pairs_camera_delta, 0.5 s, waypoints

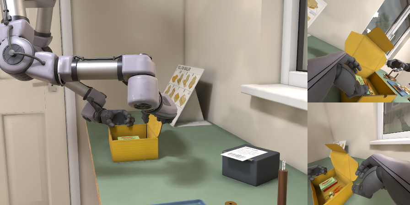R -4 46 1085, -28 57 77, 80 -30 51, 27, tips 15 26 124, 22 68 125, 5 68 125, -11 40 66, -27 37 60. L -128 83 1379, 22 39 -89, -97 21 -15, 44, tips 19 -17 124, 23 -76 125, 5 -76 125, -11 -40 66, -27 -37 60. Base. Camera 1180, -1 -99 -16

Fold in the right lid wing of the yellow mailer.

R: position x=+29 y=+3 z=+8 rotation rx=+4.8 ry=+26.9 rz=+15.5 grip=+1 thumb thumb_x=+0 thumb_y=+1 thumb_z=+0 index index_x=+0 index_y=+0 index_z=+0 middle middle_x=+0 middle_y=+0 middle_z=+0 ring ring_x=+0 ring_y=+0 ring_z=+0 little little_x=+0 little_y=+0 little_z=+0 | L: position x=-5 y=+12 z=+2 rotation rx=+0.6 ry=+0.4 rz=+0.2 grip=+7 thumb thumb_x=-18 thumb_y=+8 thumb_z=-1 index index_x=+0 index_y=+1 index_z=+0 middle middle_x=+0 middle_y=+1 middle_z=+0 ring ring_x=+0 ring_y=+0 ring_z=+0 little little_x=+0 little_y=+0 little_z=+0 | base forward=+0 left=+1 turn_left=+0.0
